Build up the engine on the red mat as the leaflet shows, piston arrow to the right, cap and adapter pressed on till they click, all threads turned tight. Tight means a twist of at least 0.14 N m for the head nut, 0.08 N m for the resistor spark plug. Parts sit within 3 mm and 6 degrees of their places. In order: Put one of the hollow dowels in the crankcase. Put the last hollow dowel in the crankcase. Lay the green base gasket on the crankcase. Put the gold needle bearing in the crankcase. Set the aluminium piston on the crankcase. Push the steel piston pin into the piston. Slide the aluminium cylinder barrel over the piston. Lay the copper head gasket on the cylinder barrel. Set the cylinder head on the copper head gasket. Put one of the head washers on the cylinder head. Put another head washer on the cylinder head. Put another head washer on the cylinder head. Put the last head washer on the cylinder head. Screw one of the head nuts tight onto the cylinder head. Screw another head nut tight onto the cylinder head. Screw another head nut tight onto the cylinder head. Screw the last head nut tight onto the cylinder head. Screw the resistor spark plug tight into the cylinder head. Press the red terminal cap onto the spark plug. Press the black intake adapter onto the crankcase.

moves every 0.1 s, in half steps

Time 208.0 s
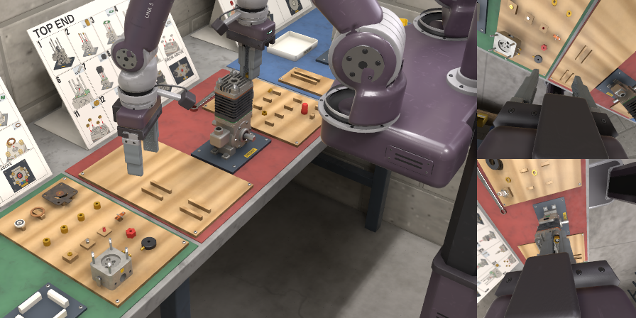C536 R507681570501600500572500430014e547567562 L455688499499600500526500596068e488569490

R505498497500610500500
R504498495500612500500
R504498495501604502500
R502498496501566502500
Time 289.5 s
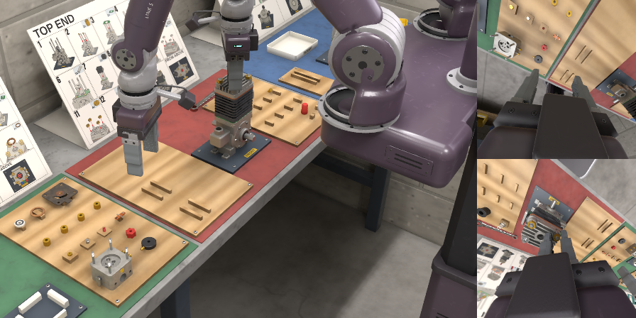C536 R498681559500600500515499401019e542570555 L455688499500600500526500596068e488569490

R503498501501396502500
R503498501501384502500
R503498501500384500500
R503498501500384500500
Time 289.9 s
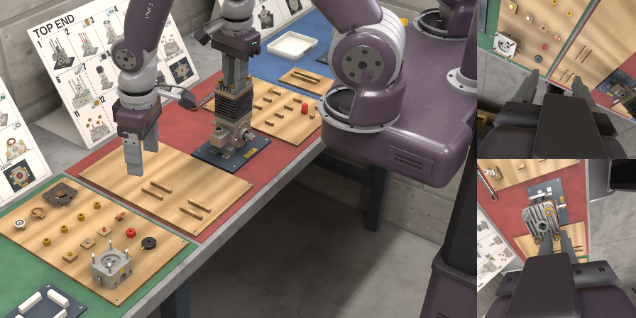C536 R498681559500600500583500444019e543570555 L455688499500600500526500596068e488569490

R503498501500384500500
R503498501500384500500
R503498501500384500500
R503500501500384500500
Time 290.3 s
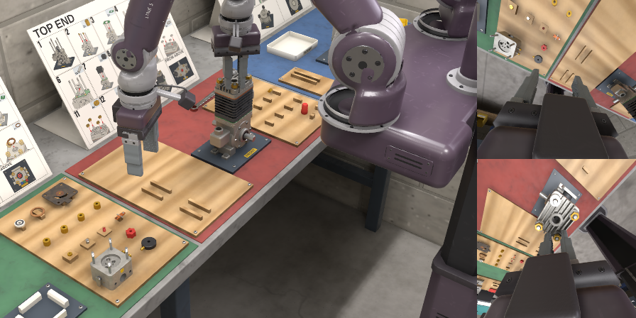C536 R498681559500600500596500528019e543570555 L455688499500600500526500596068e488569490

R504500500500384500500
R504498500500386500500
R503498501500386500500
R503498501500384500500
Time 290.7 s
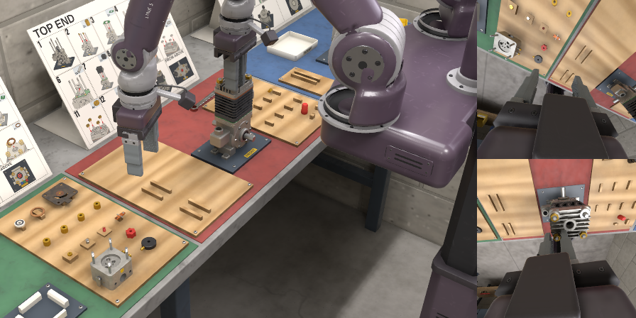C536 R498681559500600500541500591019e543570555 L455688499500600500526500596068e488569490

R503498501500384500500
R503498501500384500500
R503498501501384502500
R503498501501384502500
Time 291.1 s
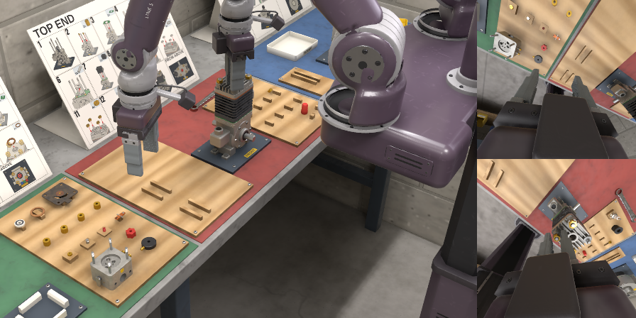C536 R498681559500600499456500590019e543570555 L455688499500600500526500596068e488569490

R503498501500384500500
R503498501500384500500
R503498501501384502500
R504500500501386502500
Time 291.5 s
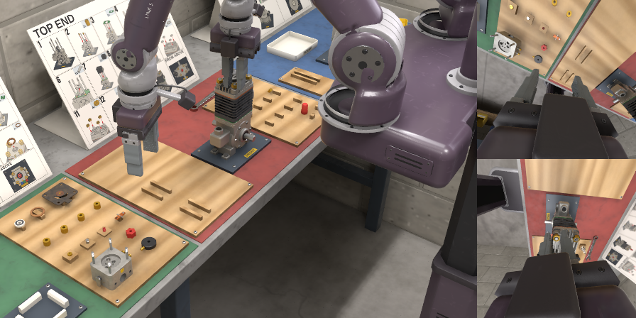C536 R498681559500600499403500524019e543570555 L455688499500600500526500596068e488569490

R504500500500386500500
R503498501500384500500
R503498501501410502481
R503498501501456502500
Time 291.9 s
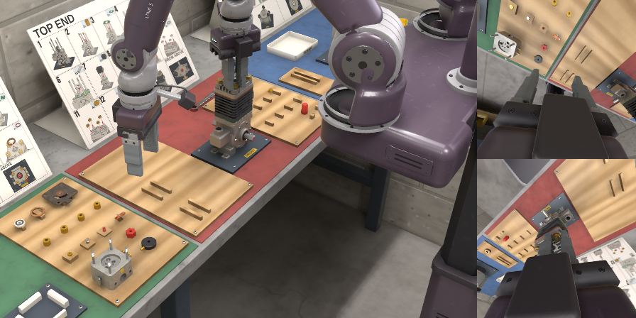C536 R498681559500600500415500447014e543570555 L455688499500600500526500596068e488569490

hold
hold
R503498501500528500500
R503498501500574500500
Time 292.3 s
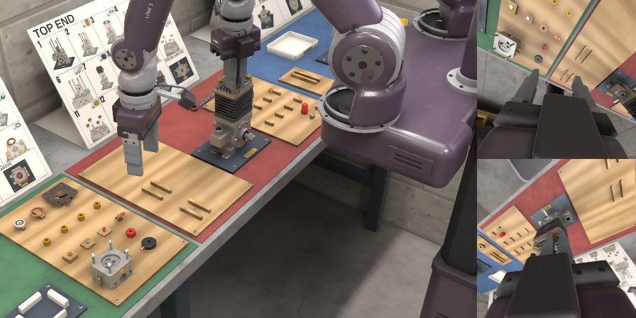C536 R498681559500600500414500449012e543570555 L455688499500600500526500596068e488569490

R503498501500604500500
R503498501500614500500
R503498501500616500500
R503498501500616500500
